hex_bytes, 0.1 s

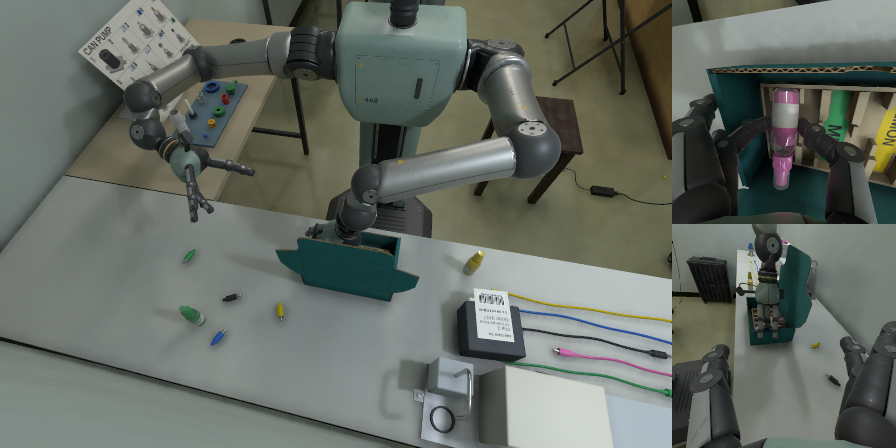R -279 620 477, 82 30 -49, -44 -22 -87, 126, tips 0 -76 145, 23 103 129, 0 74 147, -23 103 129. L -43 797 395, -28 96 10, 90 29 -32, 23, tips 0 22 144, 23 -77 145, 0 -19 146, -23 -78 145. Base. Camera 837, -4 86 52, 100 4 0

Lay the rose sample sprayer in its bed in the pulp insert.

80080080080080080000080080080080080080080080080080080080080180D81481E7F479BEE1800800800800800800800800800800800800800800800
